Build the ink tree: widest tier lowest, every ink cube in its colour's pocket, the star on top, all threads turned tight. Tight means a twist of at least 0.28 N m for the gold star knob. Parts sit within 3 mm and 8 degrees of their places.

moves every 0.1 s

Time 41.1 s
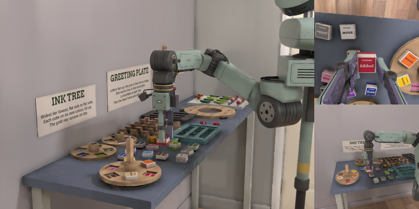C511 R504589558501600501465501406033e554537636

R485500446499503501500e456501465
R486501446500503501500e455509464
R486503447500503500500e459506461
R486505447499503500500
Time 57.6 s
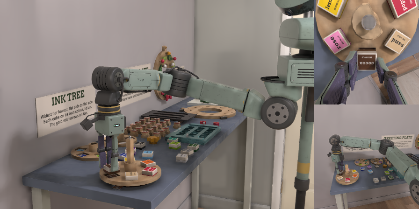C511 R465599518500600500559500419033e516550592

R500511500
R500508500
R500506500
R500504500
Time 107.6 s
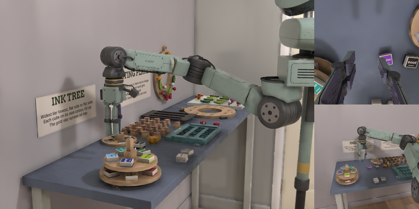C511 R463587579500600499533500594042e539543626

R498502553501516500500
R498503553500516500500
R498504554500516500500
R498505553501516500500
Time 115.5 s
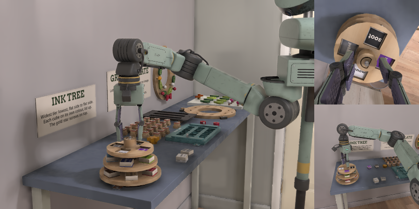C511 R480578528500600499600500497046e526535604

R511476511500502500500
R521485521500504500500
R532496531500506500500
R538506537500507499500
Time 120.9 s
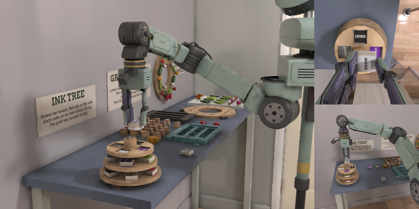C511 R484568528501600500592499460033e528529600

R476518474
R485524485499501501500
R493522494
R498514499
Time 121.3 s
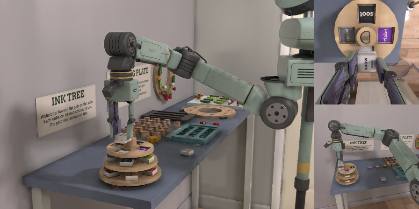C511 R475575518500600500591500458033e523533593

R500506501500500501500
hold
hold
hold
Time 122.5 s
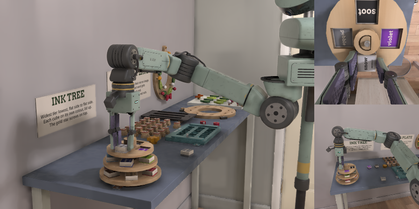C511 R475583519499600496591499458033e523537598

hold
R500502500500500500510
R500502500500500500508
hold
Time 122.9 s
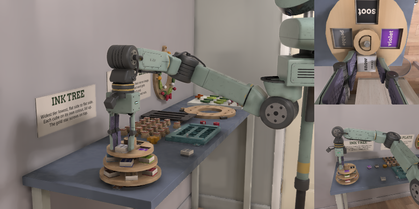C511 R475584519499600496591499458040e523537598

hold
R500493501
R500482501
R501473509
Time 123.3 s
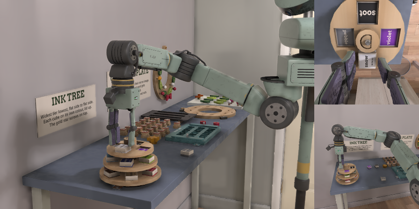C511 R475580519499600496591499458042e523536597

R503472523501500500500
R503479540
R504491550
R504501555501499499500
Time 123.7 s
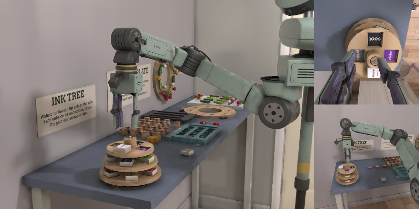C511 R477572537498600496591500458042e529532607

R505507556
R505510555
R505513554501500499500
R504515555
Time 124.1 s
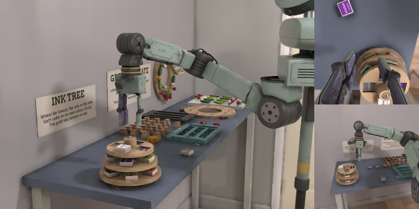C511 R479576560499600497591500459042e539536623

R504515553
R504516553502500500500
R505518552
R505521554
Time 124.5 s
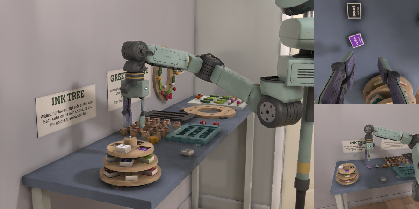C511 R481584582499600499591500459042e550542635

R504521552501499499500
R504521549
R504521542
R503519532501500500500
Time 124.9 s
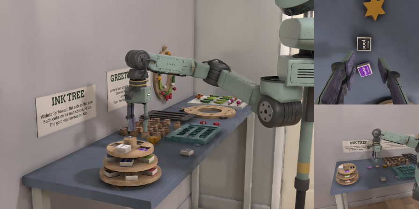C511 R482592601500600499592500460042e560548643

R501516519
R500511507
hold
R500501500
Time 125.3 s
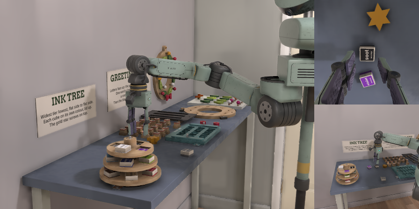C511 R483596605500600500592500460042e562550645

hold
hold
R500507500
R501514500
R501520499
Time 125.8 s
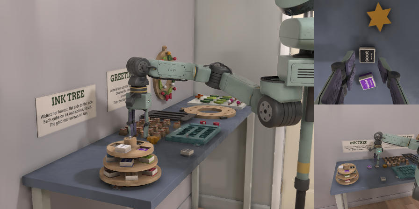C511 R483599605500600500592500460042e562552646

R500521499
R500517500
R500512500
R500506500
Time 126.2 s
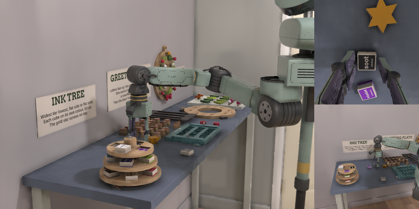C511 R483606604500600500592500460042e562555646

hold
hold
hold
R500499500500501500476
hold
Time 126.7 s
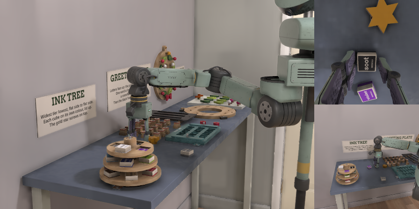C511 R483607604500600500591500460041e562555646

hold
hold
hold
hold
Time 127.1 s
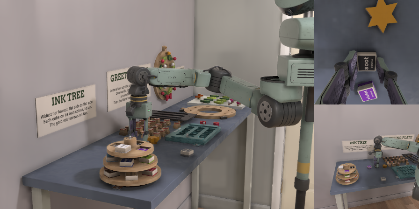C511 R483607604500600500591500459034e562555646

hold
hold
R500495500
R500485500
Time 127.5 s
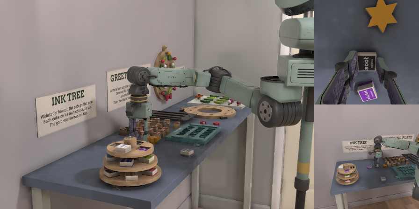C511 R483606604500600500591500459033e562555646

R500476494
R501473482
R501473469
R501473458
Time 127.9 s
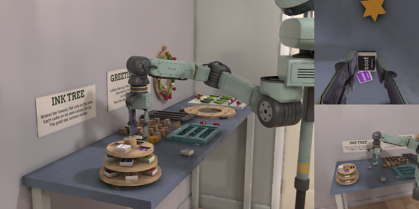C511 R483595598500600500591500459033e559549644

R500474453
R500475451
R501476451
R501477451
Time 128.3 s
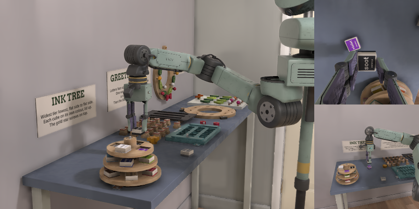C511 R483585577500600500591500459033e550541635

R501478450500501500500
R501479450
R501481448
R501483448
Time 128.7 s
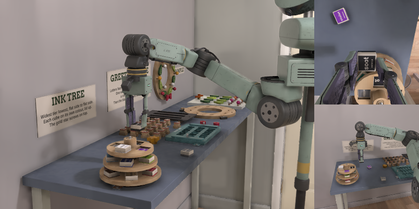C511 R484576556500600501591500458033e540534623

R501490452
R501497458
R500506471
R500512486
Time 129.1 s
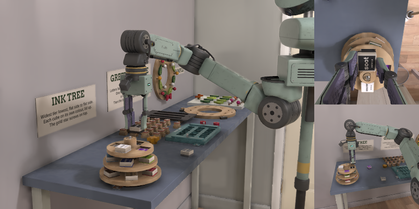C511 R484574539500600501591500459033e533531612

R500512496
R500506500
hold
hold
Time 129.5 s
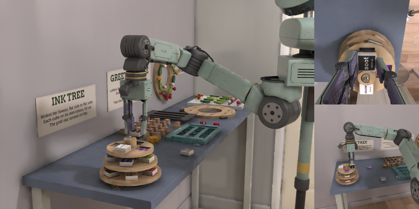C511 R484577538500600500591500458033e532533612

R500506501
R500511500500501500500
R500513500
R499509500
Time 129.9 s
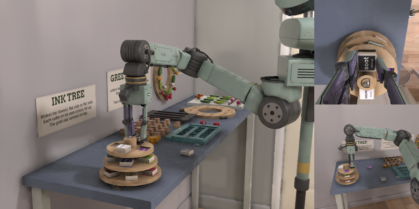C511 R484581538500600500591500458033e532534613

R500508500
R500506500
hold
R500501500
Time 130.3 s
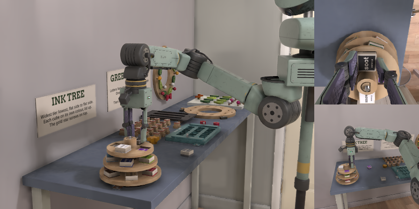C511 R484583538500600500591500458033e532535613

hold
hold
R500500500500500499510
R500500500500500499508
R500500500500500500500
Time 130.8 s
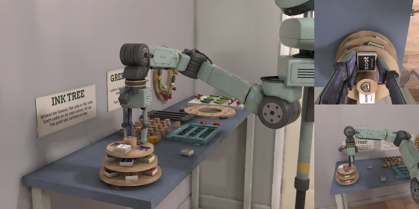C511 R484583538501600500591499458041e532535613

hold
R500499500
R500491501
R499484505500499500500
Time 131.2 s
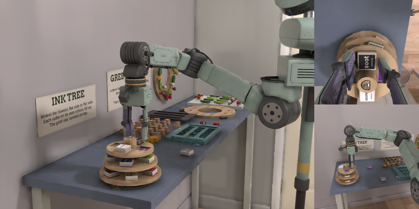C511 R484581538500600500591500458042e532535613

R497487521500496500500
R493495537500493500500
R491504548500491500500
R491508552500490500500
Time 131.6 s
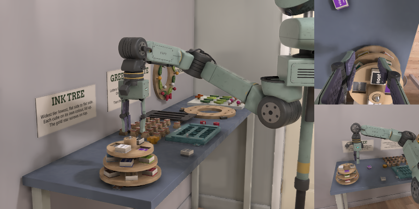C511 R481579554500600500595500467042e537536620

R491511552500489500500
R491513553500489500500
R491517552500489500500
R492520549501489500500
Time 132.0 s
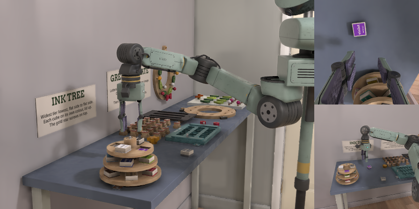C511 R477585576500600499599500483042e544543631

R493523541501490500500
R494525532501493501500
R497522518500496500500
R499516507
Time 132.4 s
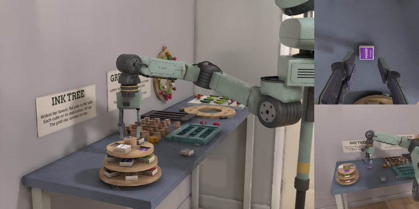C511 R476595587501600500600499492042e549549637

R499508501
R500503500
hold
hold
R500507499
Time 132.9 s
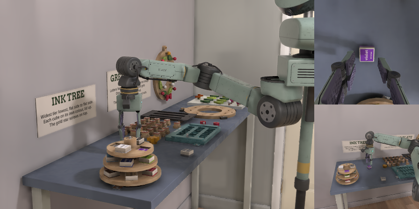C511 R475596587500600500600500492042e549550637

R501514498
R501520498
R500521499
R500517500
